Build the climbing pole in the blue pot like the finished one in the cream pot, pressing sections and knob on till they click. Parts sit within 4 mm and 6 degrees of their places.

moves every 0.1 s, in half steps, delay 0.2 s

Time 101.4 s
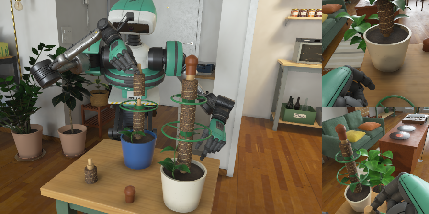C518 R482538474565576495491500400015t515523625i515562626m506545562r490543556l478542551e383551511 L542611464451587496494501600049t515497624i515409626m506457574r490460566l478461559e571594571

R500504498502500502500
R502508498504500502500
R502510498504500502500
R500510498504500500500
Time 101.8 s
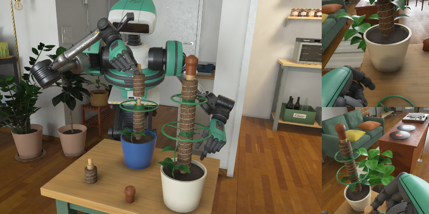C518 R482538474564577495491501400015t515523625i515562626m506545563r490543557l478541552e383551511 L542611464451587496494501600049t515497624i515409626m506457574r490460566l478461559e571594571

R500510500
R500510500
R500510502e494498502
R500510500
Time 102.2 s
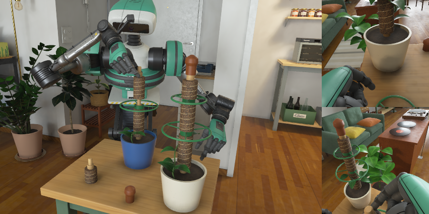C518 R482540473564577497491503400015t515523625i515562626m506545563r490543557l478541552e383551511 L542611464451587496494501600049t515497624i515409626m506457574r490460566l478461559e571594571

R500510500
R500512500
R500512502
R500510500
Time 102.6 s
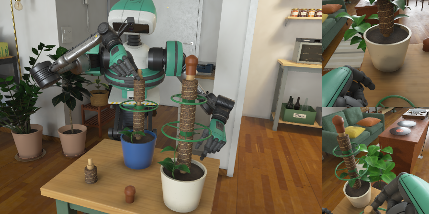C518 R482543473564577497491503400015t515523625i515562626m506545563r490543557l478541552e382552512 L542611464451587496494501600049t515497624i515409626m506457574r490460566l478461559e571595571

R498510500
R498510500
R500512502
R500510502
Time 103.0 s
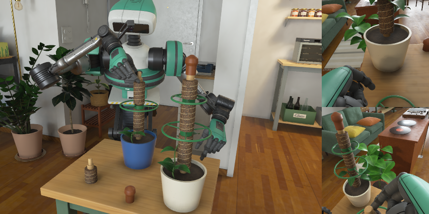C518 R482545473564577497491503400015t515523625i515562626m506545563r490543557l478541552e382553512 L542611464451587496494501600049t515497624i515409626m506457574r490460566l478461559e571595571

R500510500
R500498500t501512498i502489497
Rr500500499l501501499
hold
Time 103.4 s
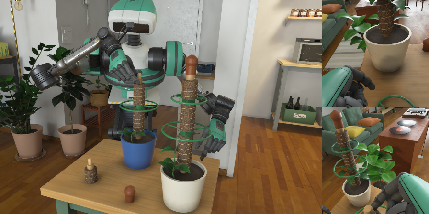C518 R482547473564576497491503400015t516523625i516561626m506545563r490543557l478541552e381554513 L542611464451587496494501600049t515497624i515409626m506457574r490460566l478461559e571594571

Rr500501499
hold
hold
R502508500500500502500
R502516500502500502500
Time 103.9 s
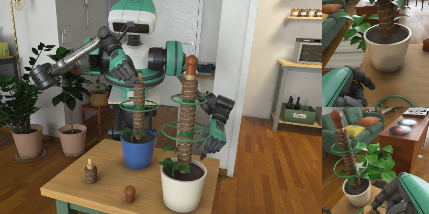C518 R482546473564577497491503400015t515524625i516562626m506545563r490543556l478542551e381554513 L542611464451587496494501600049t515497624i515409626m506457574r490460566l478461559e571595571

R502524500504500504500t500513497i501488496m500500499
R504530498t500514496i501486495
R504534498t500516496i502485495
R504534500504498504500t500518495i502484494
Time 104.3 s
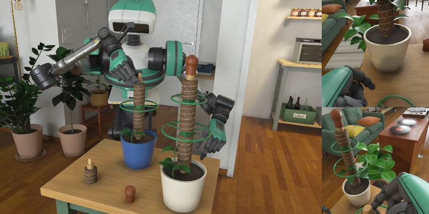C518 R482547473564577497491504400015t516524625i517562626m506545563r490543556l479542551e382554513 L542611464451587496494501600049t515497624i515409626m506457574r490460566l478461559e571594571

R506534500t500520495i502483494
R506532500
R506522502504500504500
R504510502502500502500
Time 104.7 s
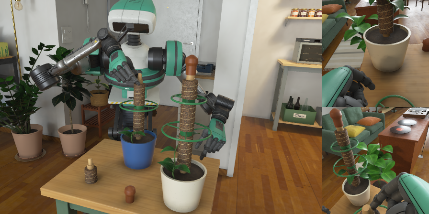C518 R482547473564577497492503400015t518522625i518561625m506545562r490543556l479542551e381555513 L542611464451587496494501600049t515497624i515409626m506457574r490460566l478461559e570594571

R504500504
R502492504500500500500
R502492504
hold
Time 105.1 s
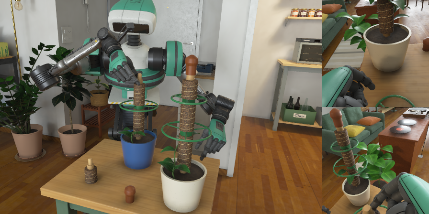C518 R482547473564577497492504400015t517523625i517561626m506545562r490543556l479542551e381555513 L542611464451587497494501600049t515497624i515409626m506457574r490460566l478461559e571595571

R500494502
hold
hold
hold
R500498502
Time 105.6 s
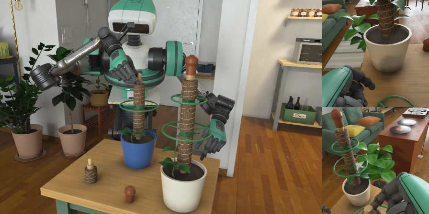C518 R482547474564577497492503400015t515524625i516562626m506545562r490543556l479542551e382555513 L542611464451587496494501600049t515497624i515409626m506457574r490460566l478461559e571595571

hold
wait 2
Rt502516496i502484494m500500501 L494518502t500496500i501503500
R500496500t501506499i500497498m500499504r500499502l500499501 L486536501t500495500
Rt501491500i499515500m500499509r500499505l500499504 L478550501502498500500i500504500
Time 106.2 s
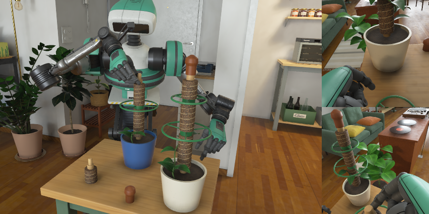C518 R482547474564577497492503400015t515524625i516562626m506545562r490543556l479542551e382555513 L542611464451587496494501600049t515497624i515409626m506457574r490460566l478461559e571595571

R498494500t501484500i499524500m500499506r500498505l500498505 L474550500t500496500i500504500
R488488501t500481500i499524500 L476546500t500496500i500504500
R478478501t500488500i500513499m500500505r500500502 L482536499t500496500i500504500
R470470502t500496500r500500502l500500502 L484528499t500496500i500504500
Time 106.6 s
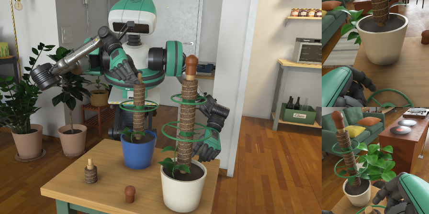C518 R482546474564577497492503400032t515514625i515579626m506544570r490542561l478540555e382554513 L538621464451587497493500600041t515492624i515414626m506457574r490460566l478461559e568597572

R462470500500502500500 L486522501t500496500i500504500
R443488492500506500500r500500502 L492514500i500505500
R427510483498510500500r500500502l500500502 Lt500497500i500505500
R416540475498516500500 Lt500497500i500505500
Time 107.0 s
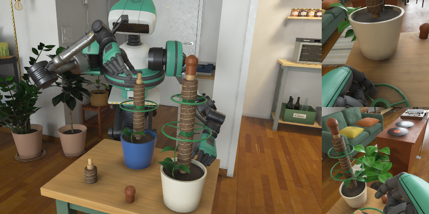C518 R475540473564577496491503401043t515507625i515586625m506544574r490541563l478540557e379552514 L535627464451587497493500600034t515487624i515419626m506457574r490460566l478461559e565599573

R416560471498520500500l501500501 Lt500496500i500505500
R422576467500524500500r500499501l501499501e440524560 Lt500496500i500505500
R430584466500524500500 Lt500496500i500506500
R434588466498524502500r500499501 Lt500496500i500506500
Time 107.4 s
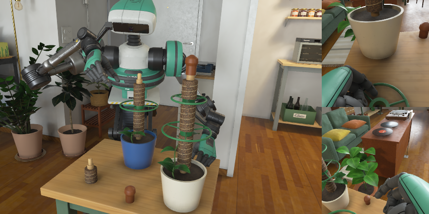C518 R458549468563577488479502402043t515507625i515586625m506544574r490541565l478540559e367557523 L535627464451587497493500600028t515484624i515425626m506457574r490460566l478461559e565599573

R436590468498524502500 Lt500496500i500506500
R440592468498522500500 Lt500496500i500506500
R444594467498522500500 Lt500499500i500502500
R448596465498524500500e486516533 Lt500495499i500506498m500500499
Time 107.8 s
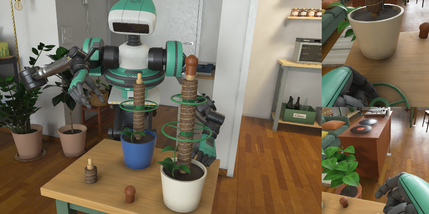C518 R445567460560577477463501407043t515507625i515586625m506544574r490540566l479539560e357561535 L535627464451587497493500600021t515480625i515431626m506457574r490460566l478461559e565599573

R452596465498524502500 Lt501490498i501510497m500500497r500500498l501499498
R464596464498522502500 Lt501486497i502513496r500500497
R480590465498518500500 Lm500500497l501499497
R500570472 Lt501486497i502513497m500500497r500500497
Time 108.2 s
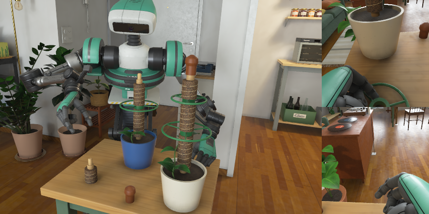C518 R434587453555577467448500414043t515507625i515586625m506544574r490540566l479539560e354565542 L535627464451587497493500600019t515479624i515433625m506456572r490460565l479461558e565599573

R511546479500504500500 Lm500500497r500500497l500500498
R509522489 Lm500500497l500500498
R506508498 Lm500500497r500500497l500500498
hold
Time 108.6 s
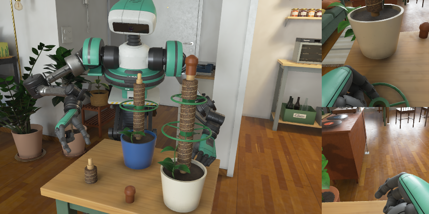C518 R434600447553576463443500418043t515507625i515586625m506544574r490540566l479539560e358572542 L535627464451587497493500600018t515478624i516433625m507456569r490460561l479460555e565599573

Lm500500497r500499497l500499498
hold
R500498500
Lm500499498r499499499l500499498
R500496500
hold
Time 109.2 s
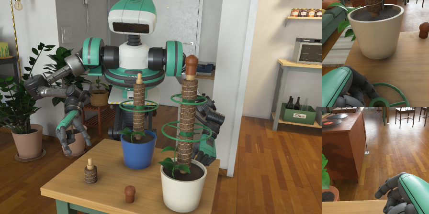C518 R434601447553577463443500418043t515507625i515586625m506544574r490540566l479539560e358573541 L535627464451587497493500600018t515478624i516433626m507456565r491459557l479459552e565599573

Lr500499499
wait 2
L500480500
L498460502
L494436502
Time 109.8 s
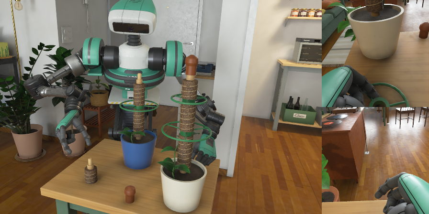C518 R434600447553577463443500418043t515507625i515586625m506544574r490540566l479539560e358573541 L535627464451587497493500600019t515478624i516433626m507455563r490458556l478458551e565599573

L488420503
L482400503
L478388503500502500500
L474384506
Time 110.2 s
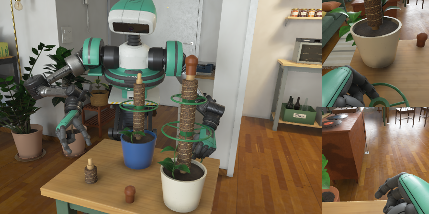C518 R434600447553577463443500418043t515507625i515586625m506544574r490540566l479539560e358573541 L533615464451587497493500600019t515478624i516433626m507455563r490458556l478458551e567597571

L472384508500504500500t502487498r500499500
L470386508
L468386508
L466388508500504500500
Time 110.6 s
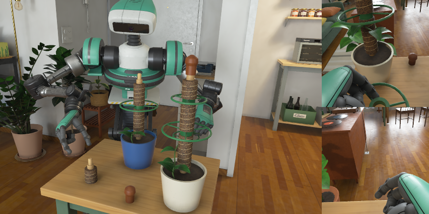C518 R434600447553577463443500418043t515507625i515586625m506544574r490540566l479539560e358573541 L528592465452587497494500600019t515478624i516433626m507455563r490458556l478458551e570593562

L463388510
L459390511
L455392513500502502500
L451394513500504502500
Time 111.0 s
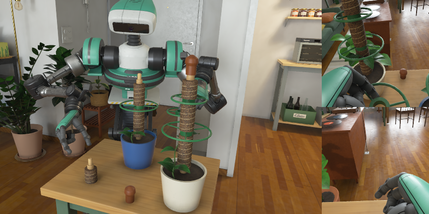C518 R434600447553577463443500418043t515507625i515586625m506544574r490540566l479539560e359573541 L522569467452588498496500600019t515478624i516433626m507455563r490457556l478458551e571585549

L447396515e492428432
L437400516500504500500e502412442
L431406518e501406448
L419418519e487414451
